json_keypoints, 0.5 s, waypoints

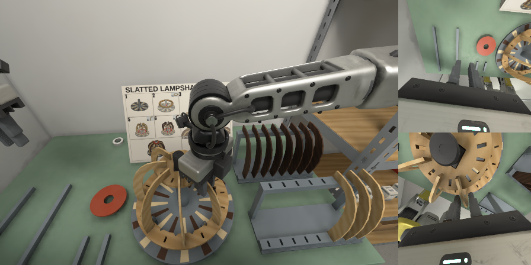R 342 -3 180, 1 0 -100, 80 -60 1, 20. L 379 420 272, 0 0 -100, -2 -100 0, 18. Base. Head 2 38. Camera 126 4 506, 78 3 -62, 4 -100 0
{"right": {"points": [341.6, -3.3, 300.2, 326.7, 8.5, 180.1, 358.2, -15.4, 180.4]}, "left": {"points": [379.7, 420.4, 391.5, 379.0, 401.2, 271.5, 379.8, 439.7, 271.6]}, "base": [0.0, 0.0, 0.000], "head": [0.042, 0.669]}

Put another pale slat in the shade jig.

{"right": {"points": [342.8, -6.4, 345.2, 327.1, 4.8, 225.1, 358.6, -19.1, 225.3]}}
